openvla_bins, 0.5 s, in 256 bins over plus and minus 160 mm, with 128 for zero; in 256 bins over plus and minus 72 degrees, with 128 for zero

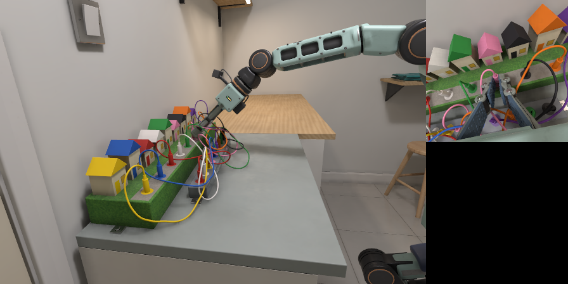R -48 -38 805, -68 65 35, 21 -29 93, 11. Base. Camera 303, -5 -95 -31

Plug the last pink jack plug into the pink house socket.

129 130 129 128 128 128 0 128 128 128
